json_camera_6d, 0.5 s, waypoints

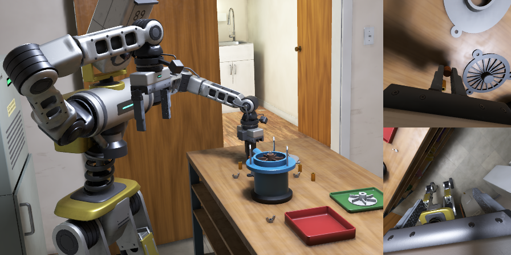R -90 -19 1180, 6 97 25, -44 25 -86, 110. L 229 115 1888, 6 97 25, 49 19 -85, 17. Base. Camera 1497, -6 -97 -25
{"right": {"position": [-0.090, -0.019, 1.180], "rotation": [0.897, 0.056, -0.439, -0.438, 0.254, -0.863], "gripper": 0.110}, "left": {"position": [0.229, 0.115, 1.888], "rotation": [0.871, -0.175, 0.459, 0.488, 0.189, -0.852], "gripper": 0.017}, "base": [0.000, 0.000, 0.000]}

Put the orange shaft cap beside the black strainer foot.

{"right": {"position": [-0.091, -0.019, 1.179], "rotation": [0.897, 0.058, -0.438, -0.438, 0.254, -0.863], "gripper": 0.110}, "left": {"position": [0.230, 0.123, 1.900], "rotation": [0.873, -0.174, 0.455, 0.484, 0.195, -0.853], "gripper": 0.000}, "base": [0.000, 0.000, 0.000]}
